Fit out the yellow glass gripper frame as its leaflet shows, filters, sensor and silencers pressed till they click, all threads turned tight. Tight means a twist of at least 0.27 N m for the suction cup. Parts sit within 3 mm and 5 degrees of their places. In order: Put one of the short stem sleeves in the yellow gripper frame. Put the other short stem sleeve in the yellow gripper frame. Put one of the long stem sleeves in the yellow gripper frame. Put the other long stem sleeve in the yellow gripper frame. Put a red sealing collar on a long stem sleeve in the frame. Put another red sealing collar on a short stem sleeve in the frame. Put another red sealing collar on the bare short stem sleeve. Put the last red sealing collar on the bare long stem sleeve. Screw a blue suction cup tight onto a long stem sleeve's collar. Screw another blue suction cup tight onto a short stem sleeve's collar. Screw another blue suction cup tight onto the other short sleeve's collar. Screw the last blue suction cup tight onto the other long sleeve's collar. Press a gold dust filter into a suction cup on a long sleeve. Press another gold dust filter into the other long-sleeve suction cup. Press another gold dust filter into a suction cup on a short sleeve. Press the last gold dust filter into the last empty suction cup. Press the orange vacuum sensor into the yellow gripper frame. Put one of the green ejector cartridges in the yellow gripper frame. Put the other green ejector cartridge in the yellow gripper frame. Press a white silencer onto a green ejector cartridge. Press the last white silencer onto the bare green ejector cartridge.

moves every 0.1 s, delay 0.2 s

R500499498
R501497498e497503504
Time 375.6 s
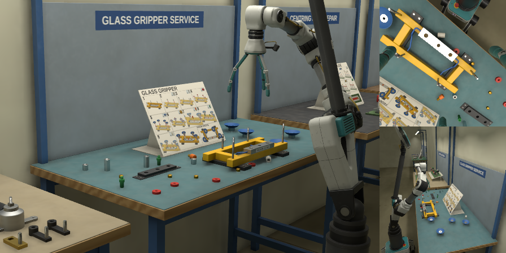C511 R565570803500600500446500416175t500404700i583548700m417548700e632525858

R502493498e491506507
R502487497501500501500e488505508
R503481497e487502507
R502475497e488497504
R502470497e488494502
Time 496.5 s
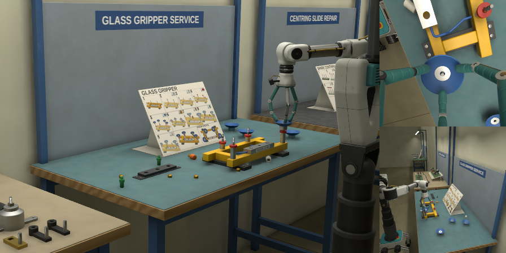C511 R604607840500600500498500600051t500468699i528516699m472516699e695528833

R503502499496500507500
R507501501489500518500t500493501i506504501
R511500499486499522500t500493501m494504501
R513501494490498516500
R509502482495496508500t500503500i499499500m491504503
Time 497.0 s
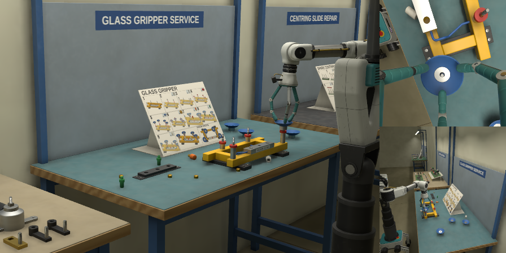C511 R604606840489599493498506600056t500463700i531518700m473516698e700530832

R503503468498494502500t500505499i496497499m488504503
R491504460499491500500t500505499m487504504
R475504462499490500500m487503504e478491508
R462504476498489500500m487502503e462489513
R455504496498489500500m489499502e457487513
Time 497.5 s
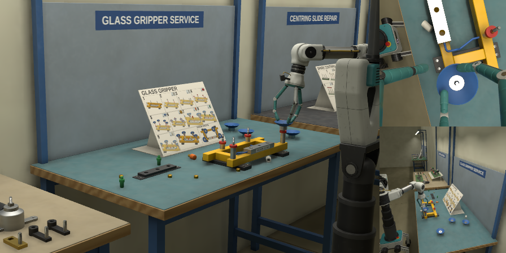C511 R604605831480597487489511599055t500466699i530517699m473520699e710534829

R462505517498489501500m492498502
R477504535499489501500
R499503542499488501500m500502502
R522503539499488502500m501503502
R540503525499488502500
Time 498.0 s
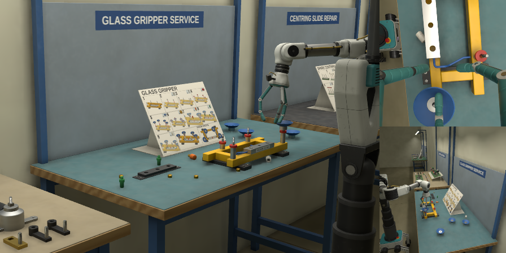C511 R590606835484597483473512596058t500466699i529517699m463512700e693528834

R550502504500489501500m499507501
R546501481500488500500m496510501
R533500463500488500500m492513502
R513501454500488500500m489513502e513501495
R490501452500489500500m486508502e491495503
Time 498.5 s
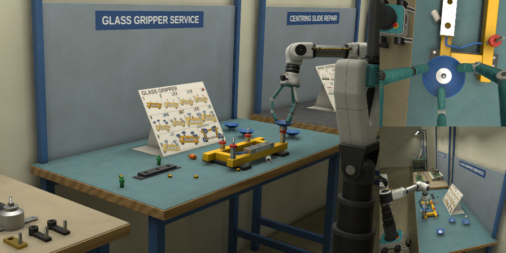C511 R606606839486597480457512589049t500466699i529517699m478513699e704532831

R471502464499489499500m488504502e469491510
R457503482499489499500e455488513
R457504505498488499500m496498501
R466504527498488500500m498499501
R486503540498488501500m500501501
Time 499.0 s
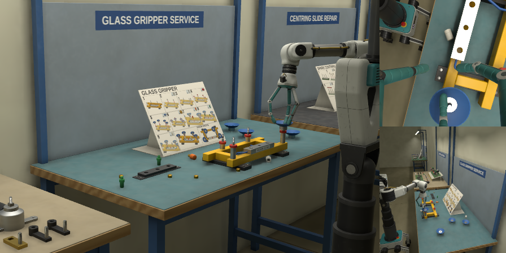C511 R598606826490597479443511581058t500466699i529517699m466520700e699530833

R509503544499489501500m503504502
R529502535500489501500m502506502
R545501518500488501500m499509502
R549501496500488501500m495512502
R543501474500488501500m491513502e540507489
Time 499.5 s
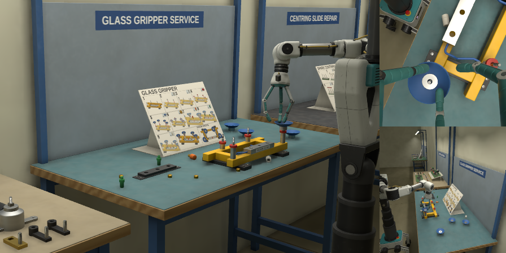C511 R598607840494597476430513570050t500466699i529517699m475509699e691530835

R526501459500488500500m487510502
R504501451500488499500m486506502
R482502457499489499500m489503501
R464503471498489499500m494499501
R457503493498489499500m496496501
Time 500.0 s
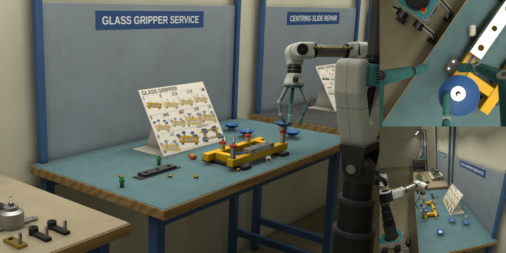C511 R610606829497597477418511557059t500466699i529517699m469525700e703532831

R458503516498488500500m499497501e453492509
R474503533498488500500m502499501
R494502544499488500500m504503502
R517502541499488501500m503505502
R537501531500488501500m499509502
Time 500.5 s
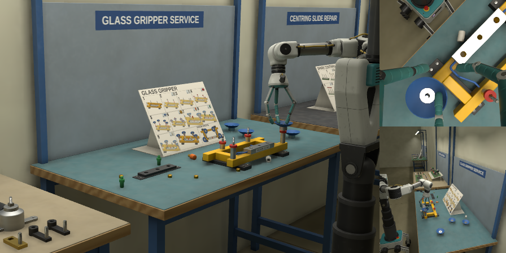C511 R596607832502597476410513543055t500466699i529517699m467510699e686528835

R548500511500488501500m495513502
R549500488501489500500m491513502
R536500468500489500500m487509502
R518501455500489499500m486505502e518501495
R495502454499488499500m490502502e494494501
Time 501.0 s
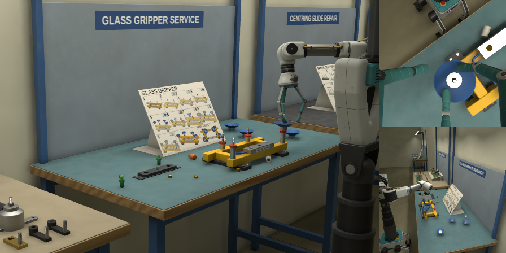C511 R611607838505597476404511527053t500466699i529517699m477522699e695531834

R473502462499488498500m493499502e470492507
R460503480499488498500m496496502e454493510
R455503503498488499500m499497501e449494509
R464503524498489500500m503499501
R481503540498489500500m504503501
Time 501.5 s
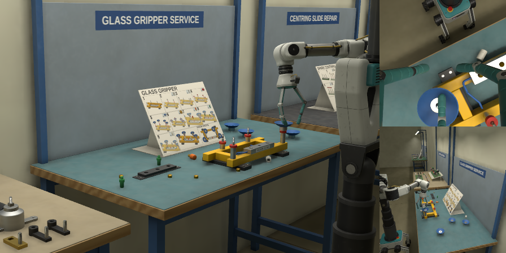C511 R605606826510597479401512510059t500466699i529517699m463516700e692529834

R503502544499488500500
R526501539500488500500m498509502
R542500523500488501500m493513502
R549500503500488501500m490513502
R544500481500488500500m486508502e542506492
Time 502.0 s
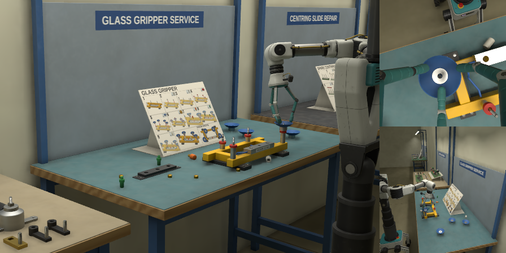C511 R604607841514597479401513494048t500466699i529517699m479513699e682529836

R530501462500489499500m487505502e530501493
R508502454500489499500m491501502
R485503456500489498500m494498502
R467503470499488498500m497496501
R455503490498488498500m499497501
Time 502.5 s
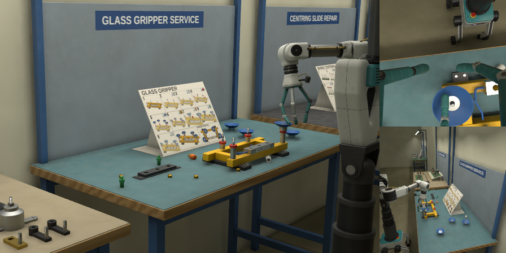C511 R616607831515597483403511477059t500466699i529517699m467523700e696530833

R460503502498490499500m502501501
R474502503m503504501
Rm501507502
Rm501514502
Rm501517502
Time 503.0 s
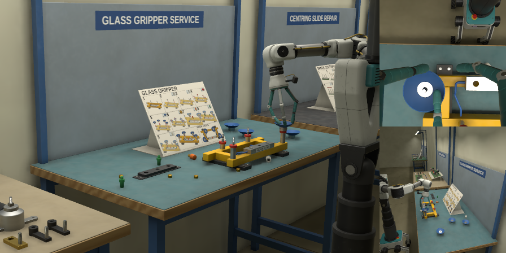C511 R603607829519597485407513465054t500466699i529517699m468505699e681528836

Rm501519502
R497500499m501521502
R494500515499495500500m501523502
R493500533499491500500m501524502
R504500542499489500500m498521502e503503500
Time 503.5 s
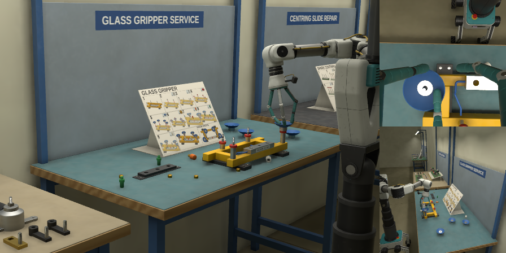C511 R603607830519597485407513465053t500466699i529517699m470506699e680528836

R521500541500488501500m492521502e518503499
R538500525500488501500m486518503
R548500506501488500500m483512502
R544501483501489500500m484503502
R532501465500489499500m488497501
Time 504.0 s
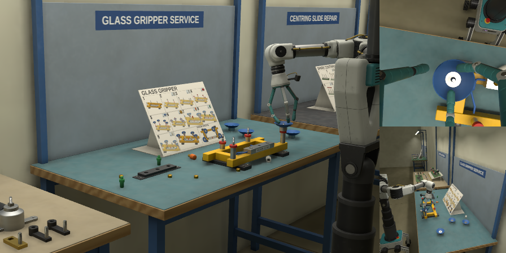C511 R610607844521597487414512450058t500466699i529517699m478532699e683529836

R509501456500489499500m494492501
R488502456499488498500m501491501e484497503
R467502469499488498500m507492500e464491506
R457502486499488498500m510496500
R459502507499489498500m510502501
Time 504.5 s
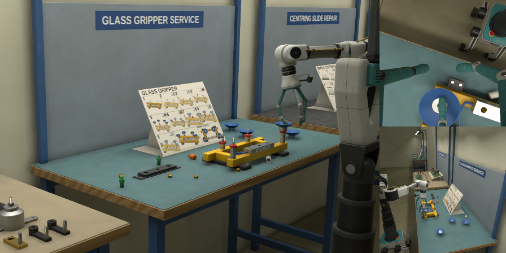C511 R616607832521597492423512437062t500466699i529517699m459520700e693531834

R468501523499489499500m506506501
R482500527499491500500m501510502
R494500523500494503500m494510502
R504503513503496514500m490510503
R509504504506501525500m487508503
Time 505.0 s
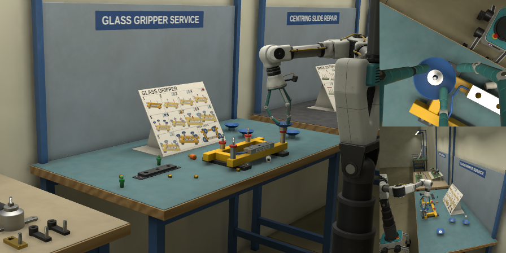C511 R603607838524597494434512426048t500466699i529517699m481514698e677528836

R509504499507518522500m484507503
R505503498505537513500m483506503e537507493
R500504499501551504500m485504501
R498504499500556501500t500496501i503503501m486502501
R499504499500557500500i503504502m484502502
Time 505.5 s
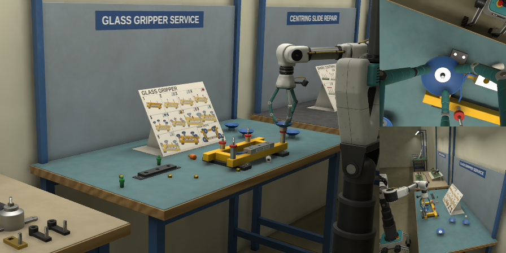C511 R604608840500600500417500445049t500469699i527514698m476520700e694532834

R500505500500558500500t500495502m484502502
R501505499500558500500i504505502m484503502e503499499
R501505500500559500500t500494502i505506502m483502502
R501506499499559500500i505507502m483501502
R501506499499559500500t500493501i506507502m483502502
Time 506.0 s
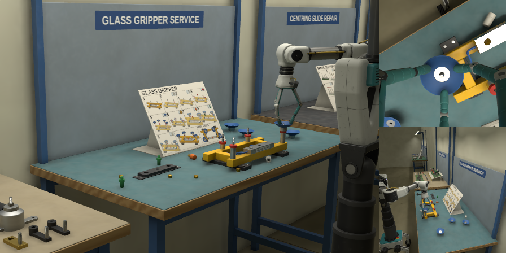C511 R603608840500600501403499526048t500470699i526513699m474518699e695532834

R502507499499558500500t500492501m483503502
R502507499499558500500i507510502e503501499
R502508499499559499500t500491501
R502508498499556499500i509510501m483504502
R502508498499540499500t500490501m482503502
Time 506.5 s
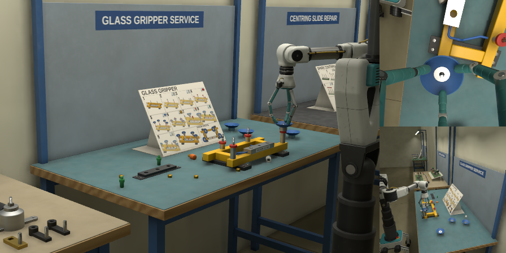C511 R603608840499600501456499590048t500470699i526514699m473516699e695532834

Rt500489501i509512501
Ri510512502
Rt500488502i511512502m481503502
Rt500487502m480503503
R502507498499502500500i512513503
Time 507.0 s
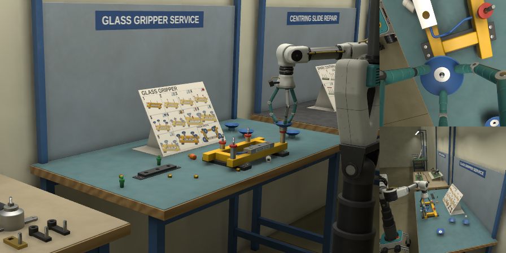C511 R603608840500600501496499600048t500469699i526515698m473517699e695532834

R502502498t500486502m480503503
R502494498i513513503m479503503
R503483503499500499500t500486502
R505473511500497500500i513510502m483506502
R509475525500492500500i506502499m493506499
R513489538500484500500t500498499i502497498m504504498e507498498
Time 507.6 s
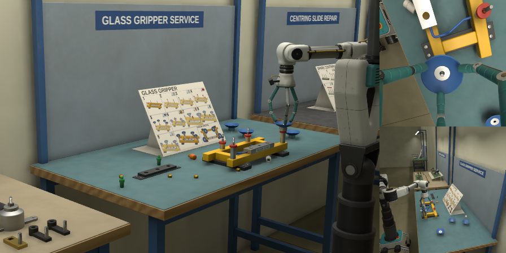C511 R604606841500600500497500600072t500458701i534524701m460516701e695531834

R516505549500477500500t500494499i504498498m503505498
R517515554500471500500t500493499i506500499m500504499
R518520554501467500500
R517520553501464500500i502501500
R517520551501463500500m500501500
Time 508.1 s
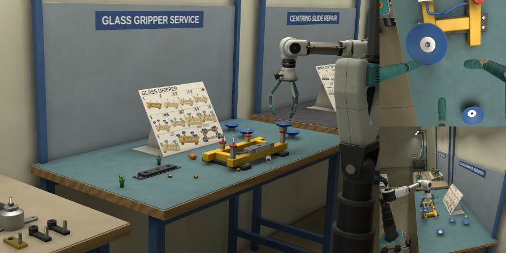C511 R609603858500600499472501596087t500450700i543525700m456525700e698531833

R516520551501462500500
R516520551501462500500e489504502
R516520552502462500500
R517520552502463500500
R517520553501465500500
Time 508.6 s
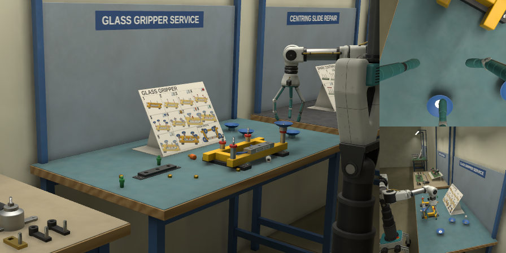C511 R617613881500600499426501567091t500448700i545526699m455526700e696534834

R517520551501469500500
R515519548501473500500
R513519538502480500500
R509520525502486500500
R505516512
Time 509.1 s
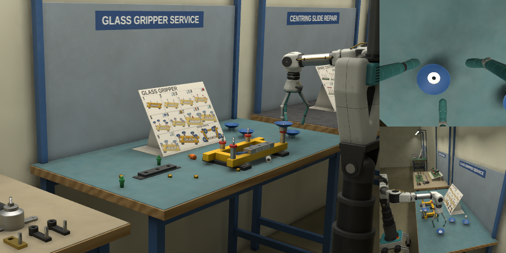C511 R624622904500600499403500524091t500448700i545526699m455526700e686538836

R502509504501496500500e489502501
Re494501500
R500498498
hold
hold
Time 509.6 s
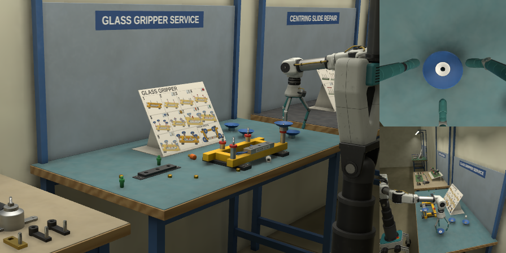C511 R627629911500600500401500511091t500448700i545526699m455526700e681540837

hold
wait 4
R502504496
R502510494
R502516494
R501519495
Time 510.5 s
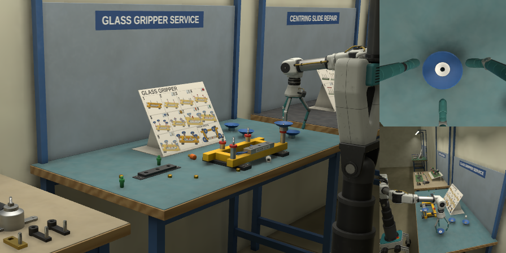C511 R627629911500600500401500511091t500448700i545526699m455526700e681540837

R501519497
R501517498
R501511498
hold
hold
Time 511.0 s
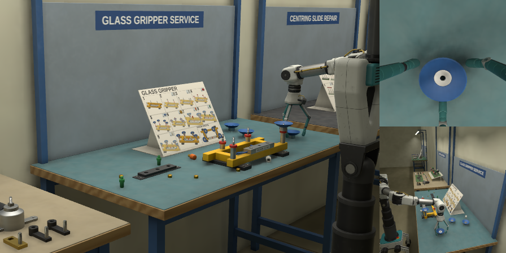C511 R627638910500600500401500511091t500448700i545526699m455526700e681543837

Rt500503500i498499500m502498500
Rt500508500i493496500m507496500
Rt500512500i490494500m510494500
Rt500503500i495497500m505497500
Rt500507499i490494499m510494499
Rt500503500i498499500m502499500
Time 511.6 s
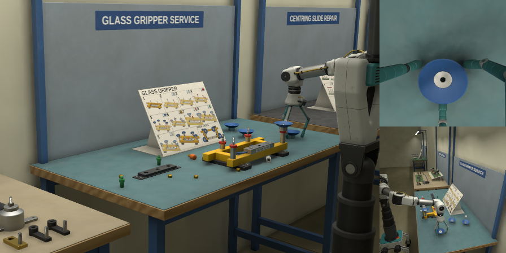C511 R627639910500600500401500511077t500455700i539523699m461523700e681544837

Rt500506499i495497499m505497499
Rt500500501i502501500m498501500
Rt500499500
Ri502501501
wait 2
R500492498
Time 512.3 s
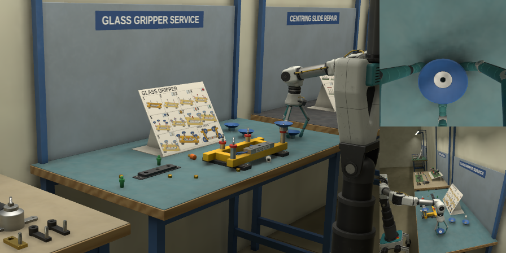C511 R627639910500600500401500511066t500460699i534520700m466520699e681544837

R500486498
R500481498
R499479496
R494477490500499500500e501490500
R486475483500496500500
R476476471500491500500
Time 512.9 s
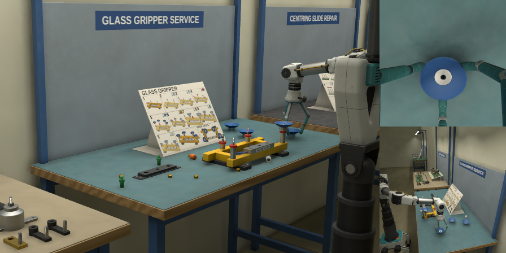C511 R627634910500600500401500511067t500460699i535520700m466520699e682542837

R468478462500487500500
R463480455500484500500
R461480453500481500500e497493500
R460480452500479500500e492492501
R459481452500477500500e489491501
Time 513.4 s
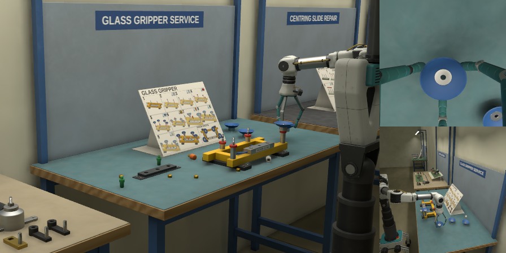C511 R616625898500600500400500497067t500460699i535520700m466520699e685538836

R460481453499476500500
R460481453499476500500
R460480453499476500500
R460480453500476500500
R460480453500476500500e476491500
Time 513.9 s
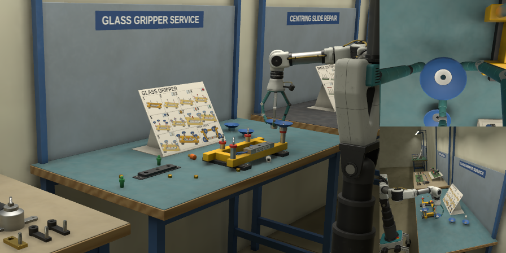C511 R599617879500600500407500464067t500460699i535520700m466520699e681534837

R460481453500476500500e472490500
R460481453499478500500e471491499
R460481453499480500500e470492498
R462482455500483500500e470491497
R465485459500486500500
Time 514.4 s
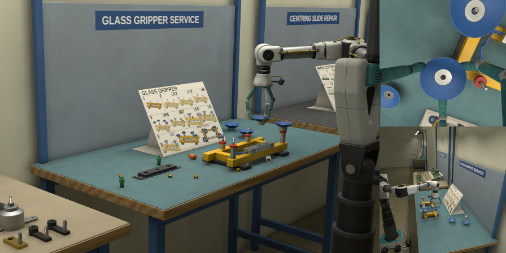C511 R581609859500600501425500434067t500460699i535520700m466520699e670530837

R474494469500490500500
R483504479
R492506489500497501500
hold
R500500498
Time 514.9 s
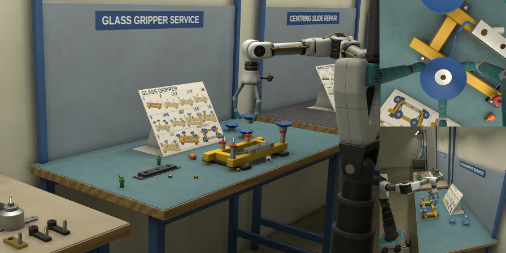C511 R567605844501600500440501420067t500460699i535520700m466520699e658528836

R501499499500500500500
hold
hold
R501502498
R502505497
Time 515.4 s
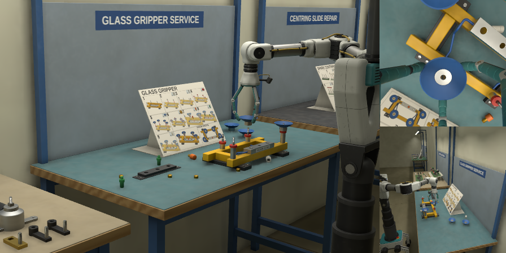C511 R566607843500600500441500420067t500460699i535520700m466520699e658528836

R502508497
R501509498
R500512498
R500516498
R500519498
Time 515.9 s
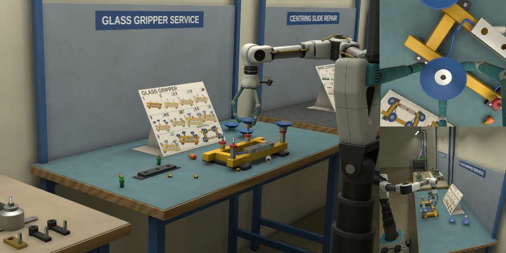C511 R566609843500600500441500420067t500460699i535520700m466520699e658530836

R501518499
R501512499
hold
hold
R500499498
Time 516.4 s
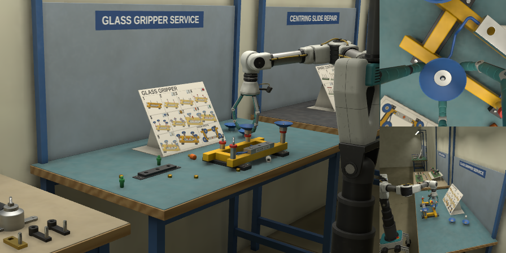C511 R567617843500600500441500420067t500460699i535520700m466520699e658533836

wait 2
Rt500494500i505503500m495503500
Rt500490500i509505500m491506500
hold
Rm495503500
hold
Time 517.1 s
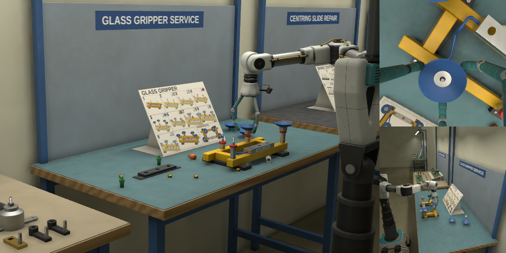C511 R567617843500600500441500420077t500454699i539522700m461522699e658534836

hold
R500494498
R500488498e500493500
R499482498
R499479498499500500500
R499482499t500506500i495497500m505497500
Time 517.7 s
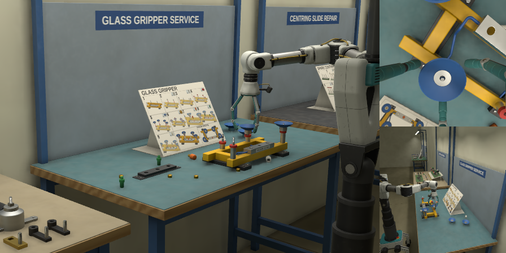C511 R566616843500600500441500420087t500450699i543525700m457525699e658533836

R500489499t500511500i490495500m510494500
Rt500512500i490494500m510494500
Rt500511500i490494500m510494500
Rt500509499i489493498m511494499
Rt500501500i498499500m501499500
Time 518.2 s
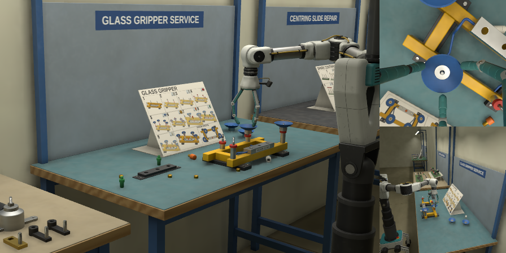C511 R566610843500600499441499420067t500460699i535520700m465520699e658530836

Rt500504499i495497499m504497499
Rt500499501i502502501m498501501
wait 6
R500501498
R500506498
R500508498500513500500
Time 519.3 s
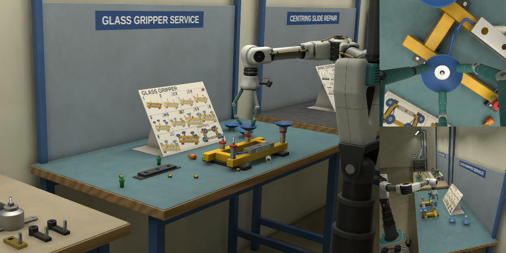C511 R566610843500600499441499420054t500466700i528517700m471517700e658530836

R500506499500537499500
R501502499500558499500e500498499
R501502499500569499500i502501500
R501502499500573499500t500498500
R501501498500574499500m497501500e499499500
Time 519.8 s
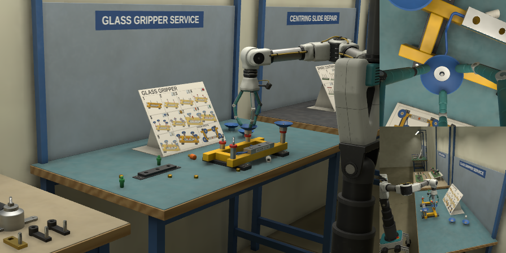C511 R566612843500600499417500444051t500468700i527516699m473516699e657531836

R501501498500575499500t500497500
R501501498501575500500t500496500i503502501
R501501498501575500500e501496499
R501501498500574500500t500496501m497501501
R501501498500574499500t500495501i503503501
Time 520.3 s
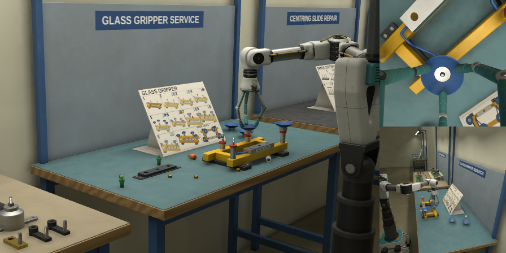C511 R566612843500600500413500549051t500469699i528515699m472517699e657530836

R501501498500574499500e499496500
R501501498500574499500i504503502
R501501498500574500500t500494502m496500501
R501502498500561500500e499499500
R500502498500538500500t500494501i504504501m496501501
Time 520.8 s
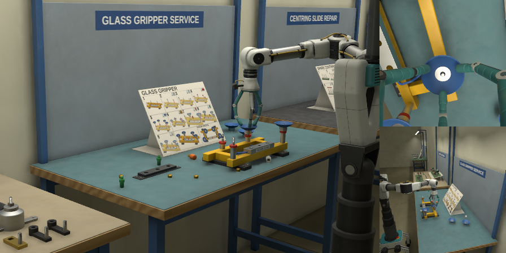C511 R566612843500600500504500600051t500468699i528516699m472517699e657527835

Rt500494501
Rt500493501
R500502498500501499500
Rm496502501
hold
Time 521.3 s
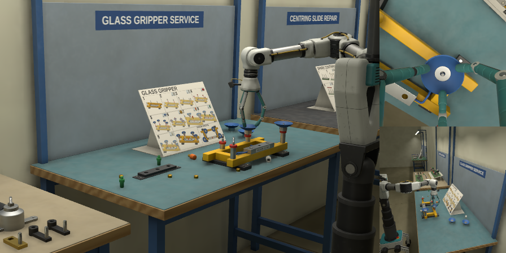C511 R566612843499600500556501583052t500468699i528516700m472516699e657526835

R500502497502500498500t500493501i505505501
R498501493512500492500t500492501i505505500
R495500490521499486500
R490500493519498487500i504504500m497502500
R486502501512497492500i499499500m501500500
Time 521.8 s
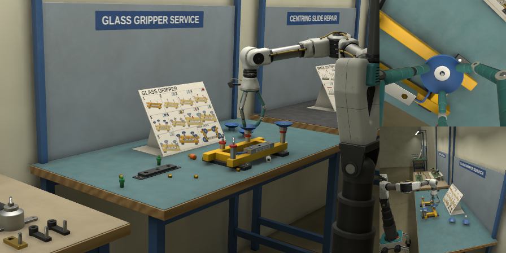C511 R566612843502600503556496582054t500467699i529517700m470516700e655526835

R484503517505495497500t500490502i497497500m503499499e479500494
R487503531502492499500t500488502i496496499
R499503540501490499500t500487503i497498500
R515503540501489500500t500487503
R532504528501489500500t500487502
